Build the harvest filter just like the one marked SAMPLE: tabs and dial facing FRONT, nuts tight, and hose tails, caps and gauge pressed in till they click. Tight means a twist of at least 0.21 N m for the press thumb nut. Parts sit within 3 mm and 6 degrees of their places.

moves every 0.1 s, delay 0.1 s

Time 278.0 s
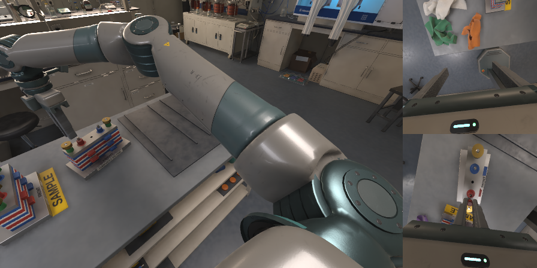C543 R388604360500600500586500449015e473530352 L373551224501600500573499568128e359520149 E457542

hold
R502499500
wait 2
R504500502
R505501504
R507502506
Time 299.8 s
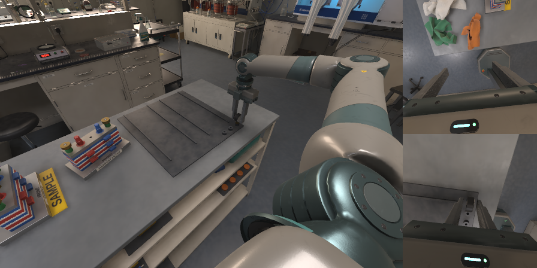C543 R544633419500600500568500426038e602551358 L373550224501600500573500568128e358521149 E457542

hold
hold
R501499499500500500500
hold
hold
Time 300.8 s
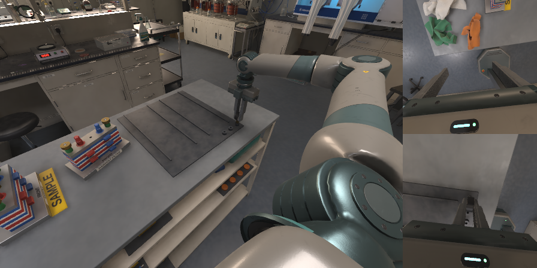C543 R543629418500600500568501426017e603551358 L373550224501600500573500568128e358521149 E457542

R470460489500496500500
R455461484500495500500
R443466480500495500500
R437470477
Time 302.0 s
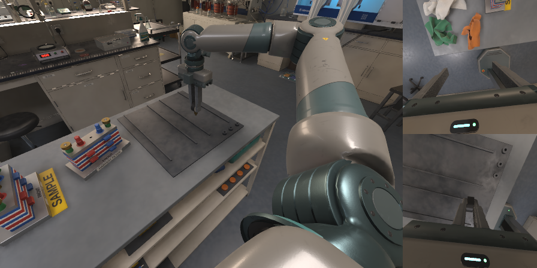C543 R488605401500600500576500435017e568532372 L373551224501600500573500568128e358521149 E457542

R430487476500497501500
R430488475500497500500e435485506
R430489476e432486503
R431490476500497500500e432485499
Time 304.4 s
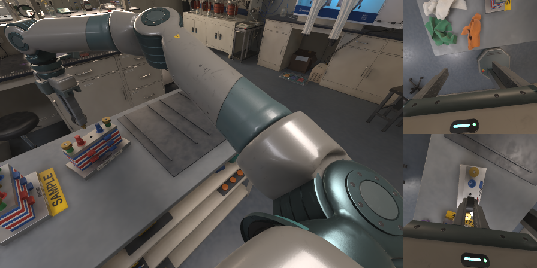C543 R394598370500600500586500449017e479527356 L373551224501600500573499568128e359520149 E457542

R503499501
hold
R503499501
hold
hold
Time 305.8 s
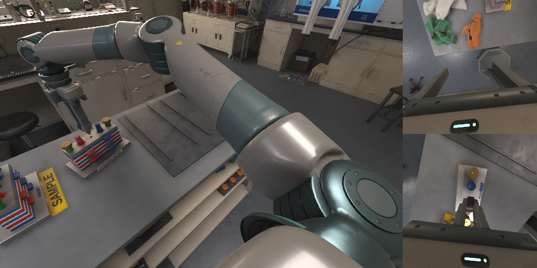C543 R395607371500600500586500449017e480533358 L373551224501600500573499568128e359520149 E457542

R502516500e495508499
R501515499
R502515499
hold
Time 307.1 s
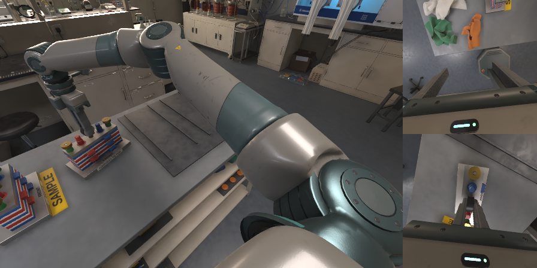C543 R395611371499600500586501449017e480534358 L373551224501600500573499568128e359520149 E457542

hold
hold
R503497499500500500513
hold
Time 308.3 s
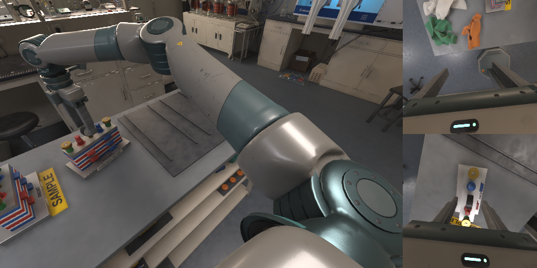C543 R395603371499600500586501449070e481530358 L373551224501600500573499568128e359520149 E457542

R522460474e519469503
R533468461
R541475453
R545482448e535475510
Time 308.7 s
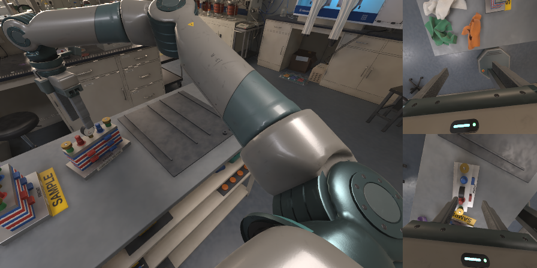C543 R403592361499600501586501449070e490520360 L373551224501600500573499568128e359520149 E457542

R545487448499500499500
R538491456
R528494467
R517497481
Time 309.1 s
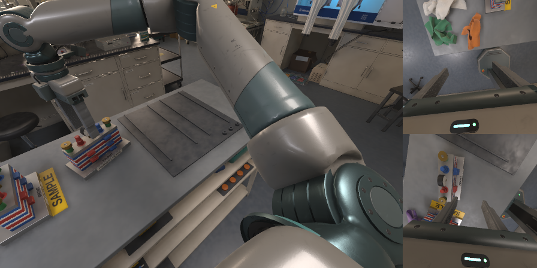C543 R415588346499600501586501449070e499513362 L373551224501600500573499568128e359521149 E457542

hold
hold
hold
hold
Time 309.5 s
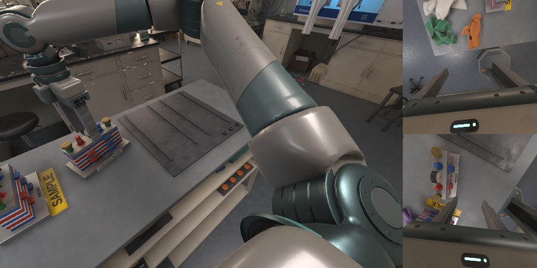C543 R417588344500600500586500449070e500513362 L373551224501600500573499568128e359521149 E457542

hold
hold
hold
hold
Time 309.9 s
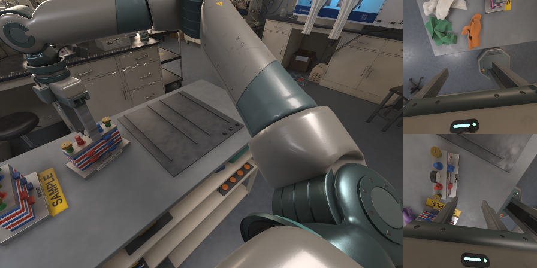C543 R417588344500600500586500449070e500513362 L373551224501600500573499568128e359521149 E457542

hold
hold
hold
hold
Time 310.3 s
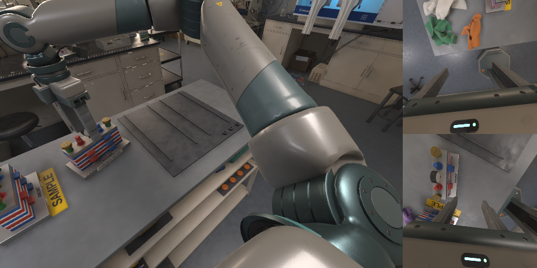C543 R417588344500600500586500449070e500513362 L373551224501600500573499568128e359521149 E457542

done
